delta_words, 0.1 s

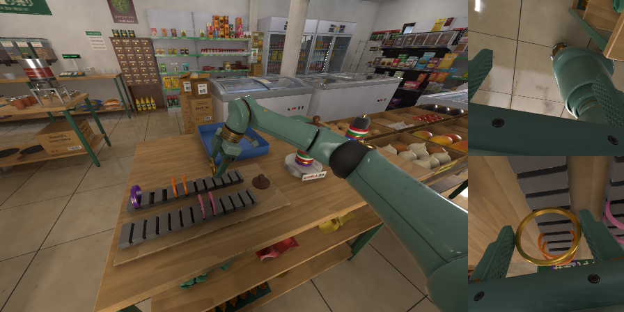R -65 327 423, -43 90 -4, 35 13 -93, 70. L -456 191 64, 0 100 -1, 94 0 34, 110. Base. Head -20 34. Camera 420, 0 56 83, 100 0 0

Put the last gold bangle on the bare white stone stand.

R right 21 up 45 near 5 tipaway 2 ccw 1 tipright 2 close 10 L right 0 B500500500
